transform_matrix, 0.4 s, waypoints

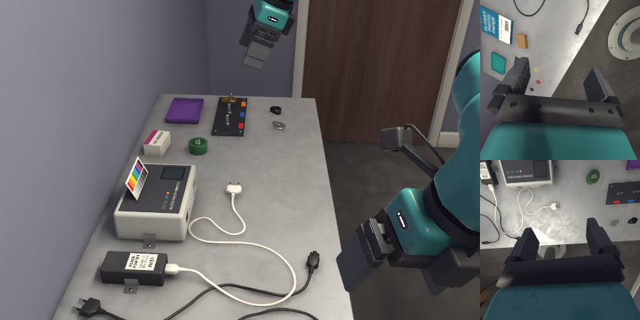R 487 -527 322, 31 -22 -92, -42 -90 8, 82. L 623 16 278, 18 -35 -92, -93 25 -28, 94. Camera 933 255 638, -40 -74 -53, -88 47 1
right matrix: 0.851 -0.424 0.310 0.487 -0.367 -0.903 -0.224 -0.527 0.375 0.077 -0.924 0.322; gripper: 0.082
left matrix: -0.329 -0.927 0.178 0.623 -0.901 0.252 -0.352 0.016 0.282 -0.277 -0.919 0.278; gripper: 0.094

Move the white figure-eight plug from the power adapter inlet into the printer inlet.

right matrix: 0.799 -0.456 0.391 0.551 -0.381 -0.888 -0.256 -0.462 0.464 0.056 -0.884 0.247; gripper: 0.072
left matrix: -0.329 -0.927 0.178 0.623 -0.901 0.252 -0.353 0.016 0.282 -0.277 -0.919 0.278
